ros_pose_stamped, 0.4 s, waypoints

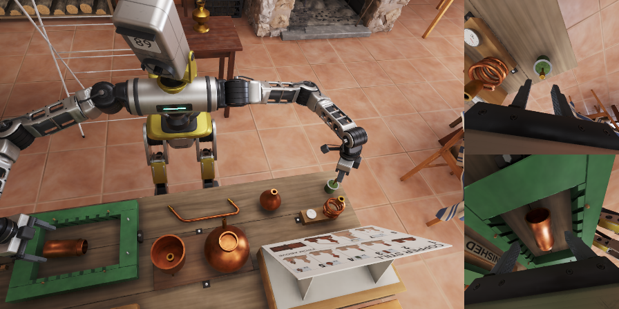R 442 -431 93, 2 39 -92, -100 5 0, 89. L 315 617 130, 12 16 -98, -78 62 0, 40. Base. Camera 770 45 988, -56 15 -81, 15 99 8
right_pose: {position: {x: 0.4421, y: -0.4313, z: 0.0929}, orientation: {x: -0.673, y: 0.711, z: 0.140, w: 0.145}}
right_gripper: {position: 0.0893}
left_pose: {position: {x: 0.3154, y: 0.6171, z: 0.1298}, orientation: {x: -0.433, y: 0.896, z: 0.046, w: 0.091}}
left_gripper: {position: 0.0400}
base: {forward: 0.0000, left: 0.0000, turn_left: 0.000}

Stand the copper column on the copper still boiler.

right_pose: {position: {x: 0.4421, y: -0.4203, z: 0.0246}, orientation: {x: -0.673, y: 0.713, z: 0.136, w: 0.144}}
base: {forward: -0.0001, left: 0.0000, turn_left: 0.000}
